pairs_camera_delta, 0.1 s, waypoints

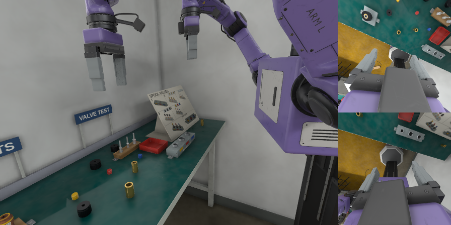R 84 -213 627, 6 96 27, 4 -28 96, 94. L -150 -76 434, 5 96 27, 23 -28 93, 94. Base. Camera 419, -5 -96 -27

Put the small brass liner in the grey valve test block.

R: position x=+2 y=+0 z=-1 rotation rx=-0.2 ry=+0.0 rz=+0.4 | L: position x=+2 y=-2 z=+0 rotation rx=+0.0 ry=-0.1 rz=+0.1 | base forward=+63 left=+0 turn_left=+0.0
